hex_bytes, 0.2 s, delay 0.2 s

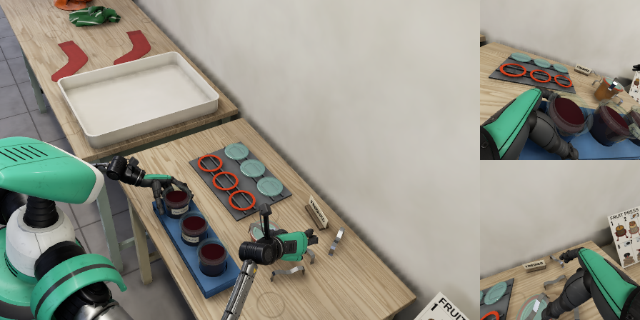R 190 993 788, 2 65 76, 100 0 -3, 96, tips 15 -12 123, 24 105 124, 7 107 125, -10 40 66, -21 39 60. L -156 1117 997, 56 55 -62, -73 -4 -68, 96, tips 16 12 123, 24 -106 124, 6 -106 125, -10 -40 64, -21 -38 58. Base. Camera 1186, 3 68 74, 100 -5 0

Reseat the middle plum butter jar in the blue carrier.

80080080080080080000080080080080080080080080080080080080080080080081C8057D3800800800000800800800800800800800800800800800800800800800800800800
